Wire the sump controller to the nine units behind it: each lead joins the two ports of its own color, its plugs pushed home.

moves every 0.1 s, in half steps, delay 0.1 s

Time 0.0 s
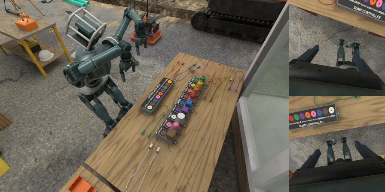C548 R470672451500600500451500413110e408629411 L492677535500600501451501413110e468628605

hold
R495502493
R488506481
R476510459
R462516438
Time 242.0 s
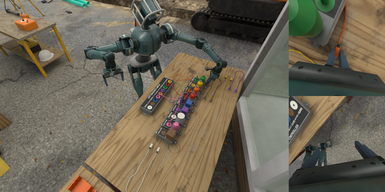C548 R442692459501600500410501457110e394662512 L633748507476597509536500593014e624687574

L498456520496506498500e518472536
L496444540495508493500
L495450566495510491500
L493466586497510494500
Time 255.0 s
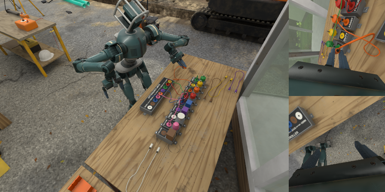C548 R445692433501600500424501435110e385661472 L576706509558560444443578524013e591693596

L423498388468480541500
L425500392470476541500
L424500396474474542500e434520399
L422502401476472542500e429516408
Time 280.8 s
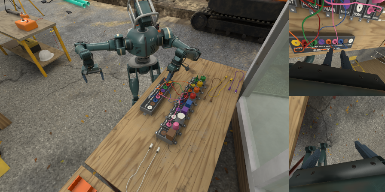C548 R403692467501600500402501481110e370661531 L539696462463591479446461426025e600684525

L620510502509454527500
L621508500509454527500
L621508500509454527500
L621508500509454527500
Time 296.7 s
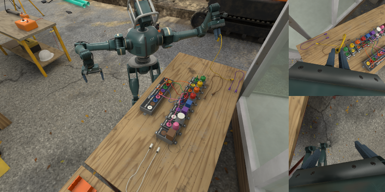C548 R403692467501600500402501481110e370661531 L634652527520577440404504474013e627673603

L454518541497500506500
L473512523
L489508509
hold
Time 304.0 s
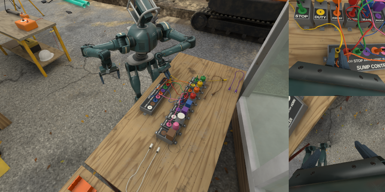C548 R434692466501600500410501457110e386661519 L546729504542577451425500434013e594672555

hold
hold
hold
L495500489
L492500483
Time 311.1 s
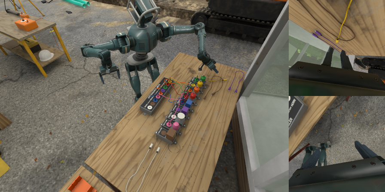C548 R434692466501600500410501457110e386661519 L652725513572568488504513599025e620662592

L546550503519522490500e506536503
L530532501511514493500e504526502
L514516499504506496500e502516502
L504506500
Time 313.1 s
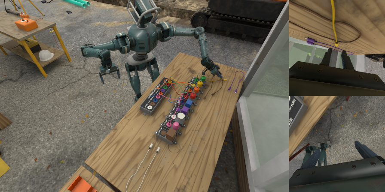C548 R434692466501600500410501457110e386661519 L664737512575565485520500598031e621671591

L549538491498504498500
L537534492
L525524494
L512516497
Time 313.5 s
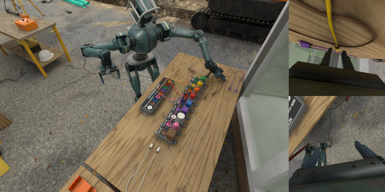C548 R434692466501600500410501457110e386661519 L673745510575564483522500598031e620676588

L504508498
hold
hold
hold
L500502500500500500469
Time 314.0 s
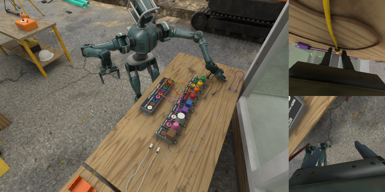C548 R434692466501600500410501457110e386661519 L674746510575564483522500598031e619678587

L500506500
hold
hold
hold
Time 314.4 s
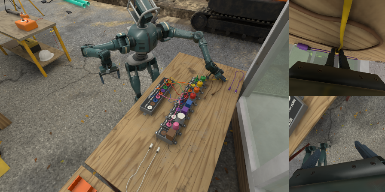C548 R434692466501600500410501457110e386661519 L674747510575564483522500598014e619678586

hold
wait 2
L500498500
L496484500500498502500
L492466501496494504500
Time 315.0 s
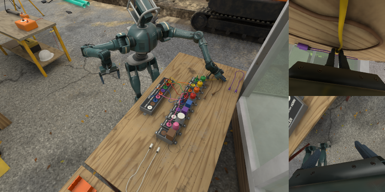C548 R434692466501600500410501457110e386661519 L674747510575564483522500598014e619678586

L485436505487486507500
L479410506481478512500e507452527
L477386510472470517500
L474378515468464521500
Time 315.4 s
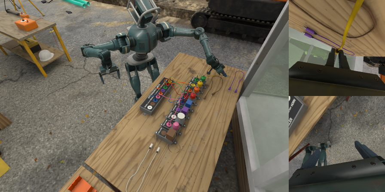C548 R434692466501600500410501457110e386661519 L671730511572567485509512599014e620672590

L474380521466462521500
L467388523466462521500
L447416527466460521500
L422446530466460521500e504478537
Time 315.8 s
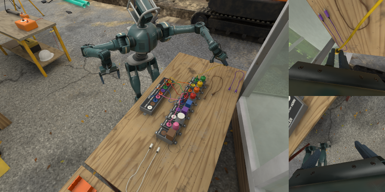C548 R434692466501600500410501457110e386661519 L664705516565574486478536591014e622663599

L400480536466460521500e506488541
L381504540466458521500
L373516541466458521500
L369516541466460523500
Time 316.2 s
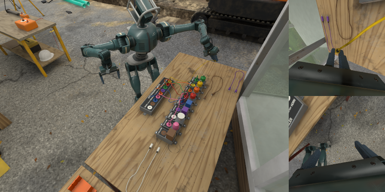C548 R434692466501600500410501457110e386661519 L642701524558580483447552567014e623660608

L369518541466460523500
L372518535466458521500
L378514514466458521500e496494478
L383510486466460521500e493484453
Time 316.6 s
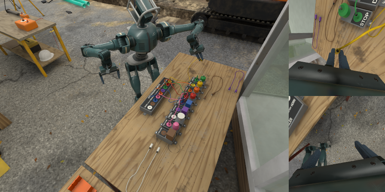C548 R434692466501600500410501457110e386661519 L617704532551583478426555538014e624663612

L392504451466460521500
L403500424464460520500
L419500405464460520500
L440504397464460520500
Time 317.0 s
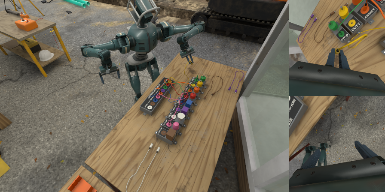C548 R434692466501600500410501457110e386661519 L594705524545584470412547499014e621660596

L475512395462460520500e473510433
L511524397462460520500e482520456
L538544407462460520500
L550564423464462518500
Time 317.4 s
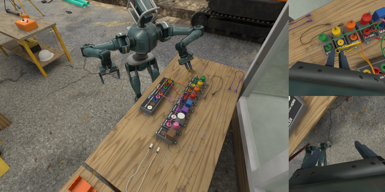C548 R434692466501600500410501457110e386661519 L588708499541582460412524458014e615662580

L542576448468468515500
L525576470475474511500
L514560485483484508500
L507538495492492503500
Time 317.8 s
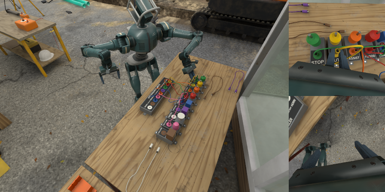C548 R434692466501600500410501457110e386661519 L594724489542578453423503437014e615673578

L504518500
hold
L500502500500500500500
hold
L500502500
L500506500
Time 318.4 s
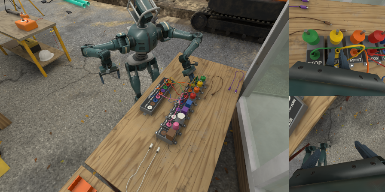C548 R434692466501600500410501457110e386661519 L595727488542577452424500435014e615676578

L500512500
L498516500
L498514500
L500508500
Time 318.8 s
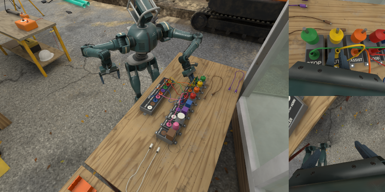C548 R434692466501600500410501457110e386661519 L595729488542577452424500435014e615677577

L500504500
Le500492498
hold
hold
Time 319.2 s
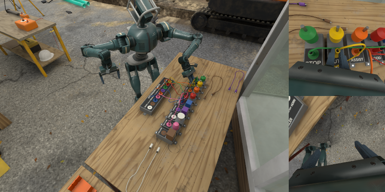C548 R434692466501600500410501457110e386661519 L594730488542577451424500435014e614677577

hold
L500500500498500500500
L500502500
L500510500
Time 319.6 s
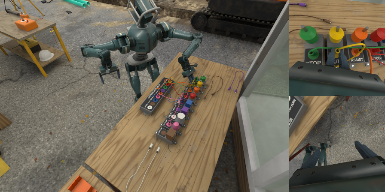C548 R434692466501600500410501457110e386661519 L594730488542576451424500435014e614677577

L500514500
L502518500
L502520500
L502524498
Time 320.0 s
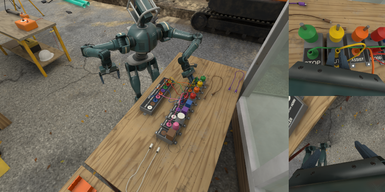C548 R434692466501600500410501457110e386661519 L594731488542576450424500435014e614678577

L502530498
L502534498
L504536498
L502536498
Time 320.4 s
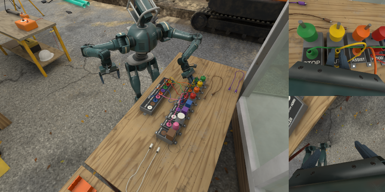C548 R434692466501600500410501457110e386661519 L594733488543575450424500435014e614679577

L502540498
hold
hold
L502530498
L502522498
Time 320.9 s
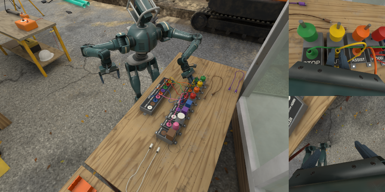C548 R434692467501600500410501457110e386661519 L594733488544574449424499434014e614679577

L502514498
L502508498
hold
hold
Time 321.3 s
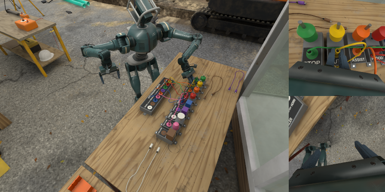C548 R434692466501600500410501457110e386661519 L594733488542576450424500435014e614679577

L502504498
L502500498
hold
hold
L502498498
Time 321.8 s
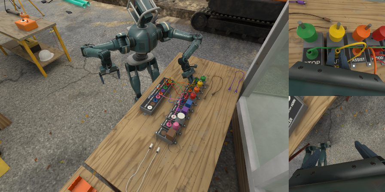C548 R434692466501600500410501457110e386661519 L594733488542576451424500435014e614679577

hold
hold
L502498498500500500511
hold
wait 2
